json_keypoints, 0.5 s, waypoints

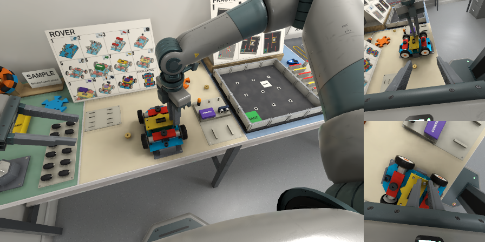R 501 -99 85, 0 0 -100, -95 -31 0, 18. L 463 200 196, 0 -82 -57, -100 0 0, 70. Base. Camera 126 -19 587, 57 -17 -80, -27 -96 0
{"right": {"points": [501.5, -98.2, 205.0, 519.3, -92.6, 84.9, 483.2, -104.4, 85.0]}, "left": {"points": [463.0, 298.8, 264.3, 417.6, 200.6, 195.7, 507.5, 200.2, 195.6]}, "base": [0.0, 0.0, 0.000]}

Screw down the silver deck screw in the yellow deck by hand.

{"right": {"points": [501.5, -99.6, 205.6, 502.9, -80.3, 85.7, 500.1, -118.3, 85.6]}, "left": {"points": [463.0, 298.7, 264.5, 417.6, 200.6, 195.7, 507.5, 200.3, 195.6]}, "base": [0.0, 0.1, 0.000]}
